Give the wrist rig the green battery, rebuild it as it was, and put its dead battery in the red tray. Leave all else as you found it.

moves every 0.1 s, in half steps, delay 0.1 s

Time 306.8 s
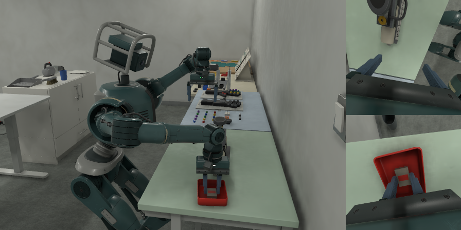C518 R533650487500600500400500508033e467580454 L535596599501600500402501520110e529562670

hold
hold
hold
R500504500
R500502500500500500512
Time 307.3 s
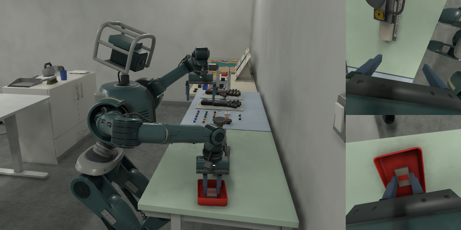C518 R533650487500600500400500508033e467580454 L534596602500600500402500520110e527563673

hold
L500500500
hold
R500494500
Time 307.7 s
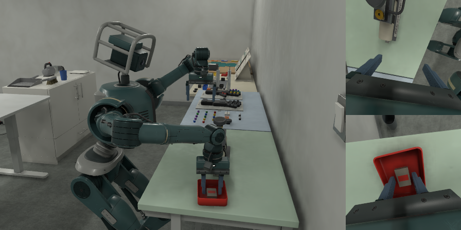C518 R533650487500600500400500508045e467580454 L534596602500600500402500520110e527563673

R500472500
R497444500500502500540
R487422502500502500540
R472412505500500500540e468472496
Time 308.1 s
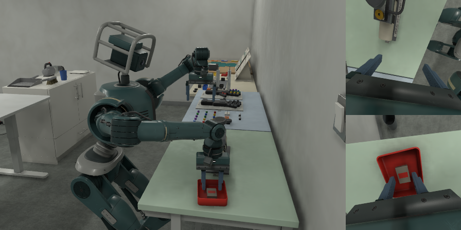C518 R533644486500600500400500509045e466578454 L534596602500600500402500520110e527563673

R451412510500500500540e459474495
R436414514500500500540e450482492
R429418514501500502540
R430422516501500502540
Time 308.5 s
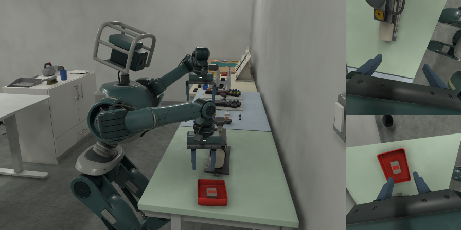C518 R523625488501600500400501509057e457573453 L534596602500600500402500520110e527563673

R443436514500500500540
R460454509498500501535
R478476503
hold
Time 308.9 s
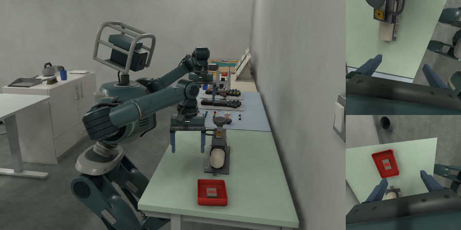C518 R511612491501600500400501508093e449573452 L534596602500600500402500520110e527563673

hold
hold
hold
hold
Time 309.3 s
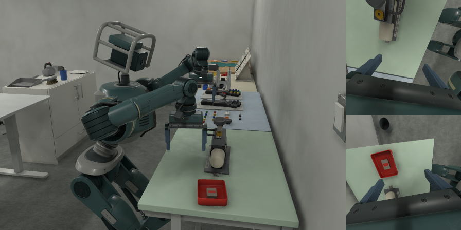C518 R510611491500600500400500509110e448572452 L534596602500600500402500520110e527563673

hold
hold
hold
hold
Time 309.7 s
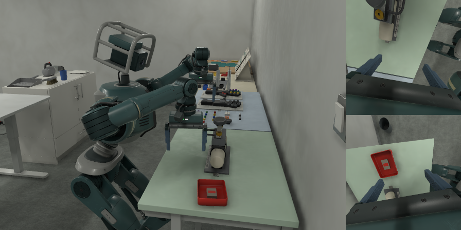C518 R510611491500600500400500509110e449572452 L534596602500600500402500520110e527563673

hold
hold
hold
hold
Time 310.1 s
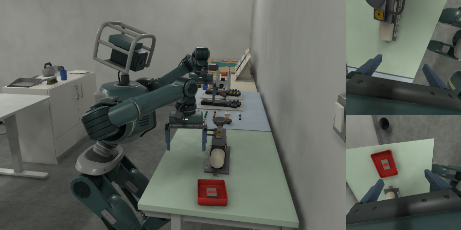C518 R510611491500600500400500509110e449572452 L534596602500600500402500520110e527563673

done
